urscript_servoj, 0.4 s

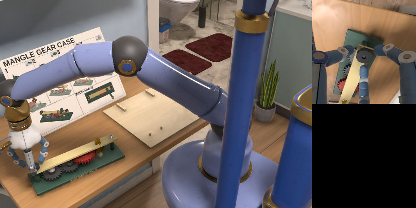R joints -54 46 -8 71 6 64 64, 433 435 89, 0 0 -100, 95 -32 0, 41, tips 0 -29 146, 24 14 146, -25 15 147. Torso joints 530. Base. Camera -393 658 843, 62 -53 -58, -66 -75 -1
servoj([-0.9408, 0.7969, -0.1384, 1.2318, 0.1106, 1.1170, 1.1208])
rq_move(181)
set_thumb([0.000, -0.029, 0.146])
set_index([0.024, 0.014, 0.146])
set_middle([-0.025, 0.015, 0.147])
set_torso([0.530])
set_base([0.000, 0.000, 0.0000])

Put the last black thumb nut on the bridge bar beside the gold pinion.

servoj([-0.8828, 0.6525, -0.1313, 1.4117, 0.0907, 1.0828, 0.9941])
rq_move(198)
set_thumb([0.000, -0.026, 0.146])
set_index([0.021, 0.012, 0.146])
set_middle([-0.021, 0.012, 0.146])
set_base([0.000, 0.000, -0.0002])
